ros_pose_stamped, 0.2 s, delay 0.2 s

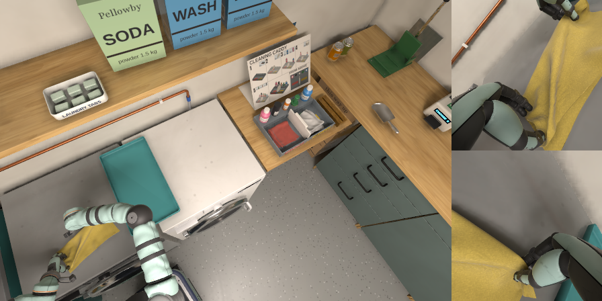R 564 -104 27, -39 -8 -92, 92 -9 -38, 0, tips 13 32 105, 19 41 105, 3 41 105. L 481 96 14, 4 -1 -100, -100 9 -4, 34, tips 13 -16 104, 18 -63 105, 4 -64 105. Base. Camera 116 -453 1234, 28 -27 -92, -60 -80 4
right_pose: {position: {x: 0.5642, y: -0.1039, z: 0.0270}, orientation: {x: -0.716, y: -0.668, z: 0.174, w: 0.103}}
right_gripper: {position: 0.0000}
right_thumb: {thumb_x: 0.0129, thumb_y: 0.0323, thumb_z: 0.1050}
right_index: {index_x: 0.0192, index_y: 0.0413, index_z: 0.1052}
right_middle: {middle_x: 0.0030, middle_y: 0.0408, middle_z: 0.1050}
left_pose: {position: {x: 0.4812, y: 0.0959, z: 0.0140}, orientation: {x: -0.675, y: 0.738, z: -0.017, w: 0.011}}
left_gripper: {position: 0.0344}
left_thumb: {thumb_x: 0.0131, thumb_y: -0.0161, thumb_z: 0.1038}
left_index: {index_x: 0.0175, index_y: -0.0628, index_z: 0.1049}
left_middle: {middle_x: 0.0037, middle_y: -0.0636, middle_z: 0.1050}
base: {forward: 0.0000, left: 0.0000, turn_left: 0.000}

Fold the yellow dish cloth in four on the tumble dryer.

right_pose: {position: {x: 0.5644, y: -0.1038, z: 0.0269}, orientation: {x: -0.716, y: -0.668, z: 0.174, w: 0.103}}
right_gripper: {position: 0.0266}
right_thumb: {thumb_x: 0.0125, thumb_y: 0.0179, thumb_z: 0.1049}
right_index: {index_x: 0.0188, index_y: 0.0611, index_z: 0.1064}
right_middle: {middle_x: 0.0034, middle_y: 0.0595, middle_z: 0.1054}
left_pose: {position: {x: 0.4814, y: 0.0960, z: 0.0131}, orientation: {x: -0.675, y: 0.738, z: -0.018, w: 0.012}}
left_thumb: {thumb_x: 0.0131, thumb_y: -0.0151, thumb_z: 0.1048}
left_index: {index_x: 0.0176, index_y: -0.0627, index_z: 0.1047}
left_middle: {middle_x: 0.0037, middle_y: -0.0626, middle_z: 0.1054}
base: {forward: 0.0001, left: 0.0001, turn_left: 0.000}
